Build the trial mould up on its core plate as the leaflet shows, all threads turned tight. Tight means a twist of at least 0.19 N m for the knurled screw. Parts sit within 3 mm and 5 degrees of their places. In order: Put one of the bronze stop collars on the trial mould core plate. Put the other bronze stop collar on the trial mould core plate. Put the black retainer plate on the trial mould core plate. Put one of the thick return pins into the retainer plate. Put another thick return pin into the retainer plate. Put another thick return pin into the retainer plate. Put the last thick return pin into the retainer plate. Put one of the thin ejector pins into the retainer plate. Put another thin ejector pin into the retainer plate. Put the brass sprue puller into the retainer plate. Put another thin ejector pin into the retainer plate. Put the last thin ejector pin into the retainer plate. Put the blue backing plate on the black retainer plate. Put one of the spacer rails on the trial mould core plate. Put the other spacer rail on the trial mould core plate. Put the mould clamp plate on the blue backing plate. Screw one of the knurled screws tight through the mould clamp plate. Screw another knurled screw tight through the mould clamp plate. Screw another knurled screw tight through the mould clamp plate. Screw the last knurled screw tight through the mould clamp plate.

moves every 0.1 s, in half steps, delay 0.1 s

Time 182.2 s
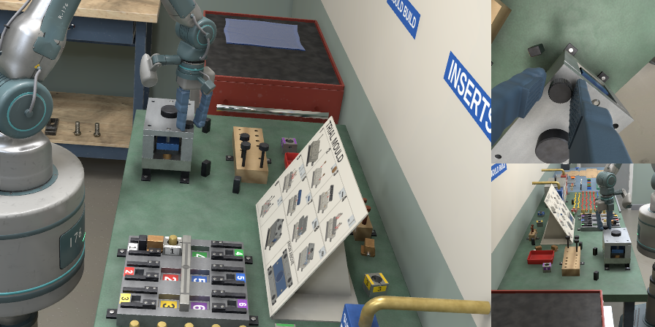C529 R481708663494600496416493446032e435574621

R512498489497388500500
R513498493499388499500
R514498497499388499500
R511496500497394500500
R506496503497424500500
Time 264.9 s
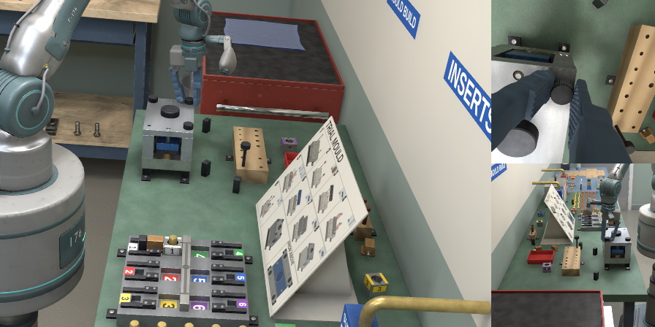C529 R486708702508600499599492488023e436585641

hold
R499494496499498499510
R499494496499498499509
hold
hold
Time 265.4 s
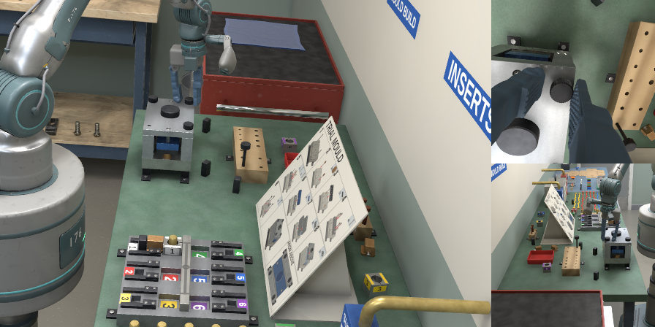C529 R486708702509600499599491488033e436585641

R499498501500492500500
R500498506500452500500
R503498511500406500500
R498498513501384499500
R493498513501380499500
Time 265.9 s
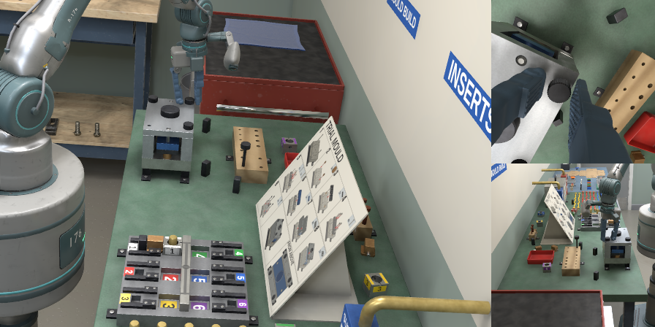C529 R487708704508600502594492534032e436585641

R487498510500380500500
R486496508500380500500
R483498505501380501500
R480496502501382501500
R480496497500382500500
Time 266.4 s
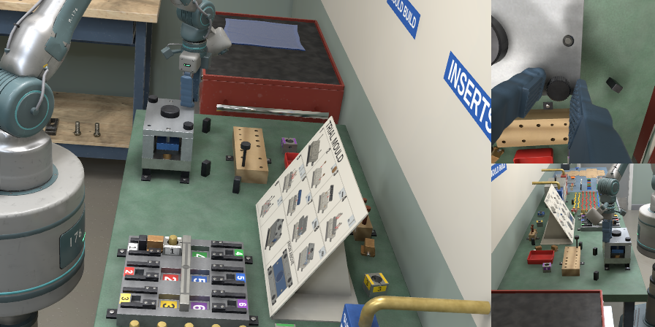C529 R483708706501600508511492599032e437585640

R480498494500380500500
R482498490500380500500
R485498487500380500500
R488496484501380501500
R492498483500380500500
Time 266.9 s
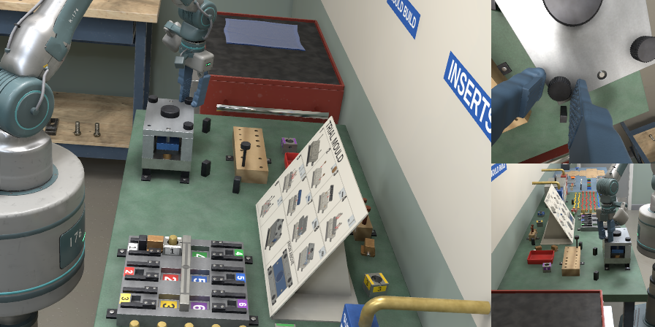C529 R479708704492600504410492543032e437586640

R496498482500382500500
R497496483500382500500
R502496482500380500500
R506496483499380499500
R509498486499382499500
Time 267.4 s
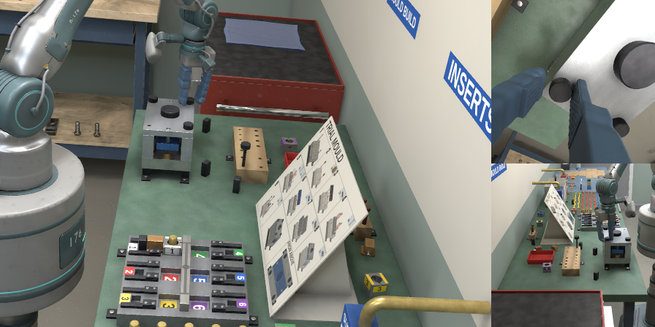C529 R479708700493600496415492447032e438586641

R510498487499382499500
R513498490499382499500
R514496495499380499500
R514496500499380499500
R513496502499388499500
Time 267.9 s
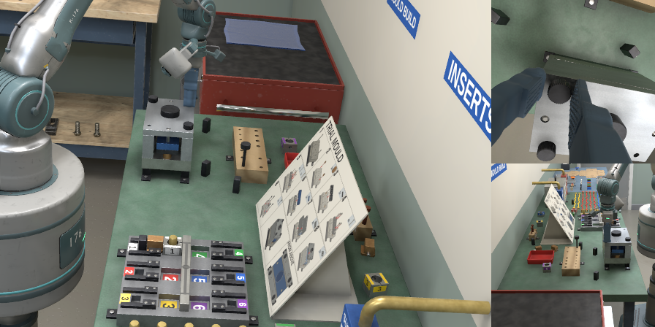C529 R484708698502600492521491403032e437586641

R507498504500422500500
R498498507500458500468
hold
hold
R497496500501500499500
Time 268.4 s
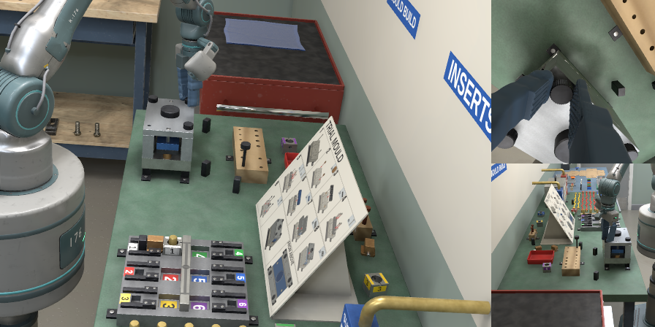C529 R485708700505600493557491418024e436586642

R496496499500508500500
R492496497500550500500
R487496496500594500500
R486496497500616500500
R484496501503620500500
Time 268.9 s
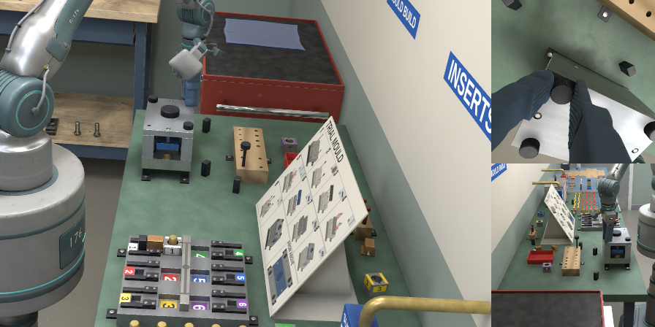C529 R483708699501600491515491402024e437587642

R484496504503620500500
R486496508501622501500
R487496510501622501500
R490496513500620500500
R494496514500620500500
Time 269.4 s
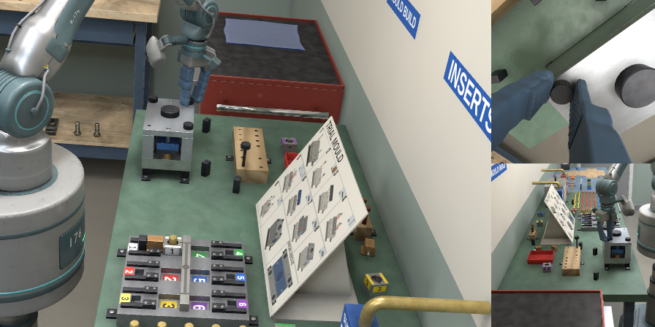C529 R480708700493600495418491444024e438587642

R495496515503622500500
R500496517503620500500
R504496516503620500500
R508496514503620500500
R510496513501620499500
